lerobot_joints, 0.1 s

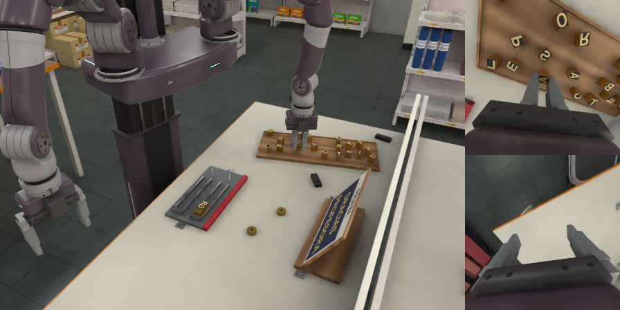R joints 55 40 22 92 0 25 -55, 294 -521 173, -1 1 -100, 0 100 1, 94. L joints 11 59 22 106 0 -7 -57, 355 245 43, 0 0 -100, 73 69 0, 19. Torso joints 892. Base. Camera 945 -686 751, -57 59 -57, 73 69 -2
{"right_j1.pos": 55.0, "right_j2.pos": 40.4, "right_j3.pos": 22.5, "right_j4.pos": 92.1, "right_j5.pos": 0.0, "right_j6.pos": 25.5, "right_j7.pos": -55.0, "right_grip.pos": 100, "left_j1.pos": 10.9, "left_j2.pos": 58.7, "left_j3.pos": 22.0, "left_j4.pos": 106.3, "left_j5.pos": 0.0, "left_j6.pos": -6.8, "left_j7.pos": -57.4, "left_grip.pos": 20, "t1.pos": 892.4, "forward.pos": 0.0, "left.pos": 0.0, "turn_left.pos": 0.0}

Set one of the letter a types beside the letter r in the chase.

{"right_j1.pos": 55.0, "right_j2.pos": 40.4, "right_j3.pos": 22.5, "right_j4.pos": 92.1, "right_j5.pos": 0.0, "right_j6.pos": 25.5, "right_j7.pos": -55.1, "right_grip.pos": 100, "left_j1.pos": 10.3, "left_j2.pos": 54.7, "left_j3.pos": 21.7, "left_j4.pos": 109.3, "left_j5.pos": 0.6, "left_j6.pos": -5.5, "left_j7.pos": -56.4, "left_grip.pos": 0, "t1.pos": 892.4, "forward.pos": 0.0, "left.pos": 0.0, "turn_left.pos": 0.0}
